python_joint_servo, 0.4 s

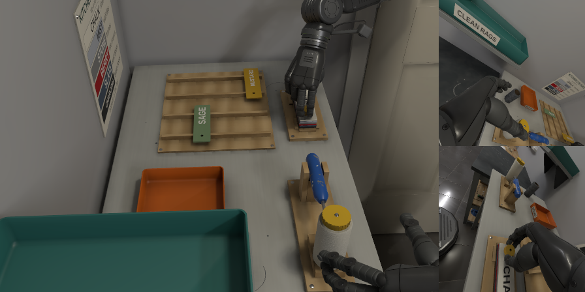R joints -35 59 25 113 87 -59 -44, 298 -402 53, -1 0 -100, 71 70 0, 19, tips 14 30 124, 24 64 125, 6 66 125, -10 40 58, -21 40 53. L joints 29 27 -17 103 69 -60 58, 510 78 233, -6 -94 -33, -98 0 19, 96, tips 15 12 123, 21 -106 124, 4 -106 125, -13 -107 122, -28 -104 102. Torso joints 396. Base. Camera 809 358 721, -27 -71 -66, -93 38 -3
right.servo_j([-0.609, 1.038, 0.438, 1.975, 1.512, -1.037, -0.760])
right.gripper.move(0.019)
right.move_thumb(0.014, 0.030, 0.124)
right.move_index(0.024, 0.064, 0.125)
right.move_middle(0.006, 0.066, 0.125)
right.move_ring(-0.010, 0.040, 0.058)
right.move_little(-0.021, 0.040, 0.053)
left.servo_j([0.503, 0.475, -0.297, 1.803, 1.207, -1.053, 1.014])
left.gripper.move(0.096)
left.move_thumb(0.015, 0.012, 0.123)
left.move_index(0.021, -0.106, 0.124)
left.move_middle(0.004, -0.106, 0.125)
left.move_ring(-0.013, -0.107, 0.122)
left.move_little(-0.028, -0.104, 0.102)
torso.move(0.396)
base.move(0.000, 0.000, 0.000)

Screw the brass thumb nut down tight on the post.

right.servo_j([-0.522, 0.662, 0.426, 2.274, 0.608, -1.224, 0.312])
right.gripper.move(0.004)
right.move_thumb(0.018, 0.047, 0.119)
right.move_index(0.023, 0.058, 0.123)
right.move_middle(0.006, 0.058, 0.122)
right.move_ring(-0.010, 0.041, 0.056)
right.move_little(-0.021, 0.041, 0.051)
left.servo_j([0.502, 0.474, -0.298, 1.803, 1.204, -1.051, 1.014])
torso.move(0.397)
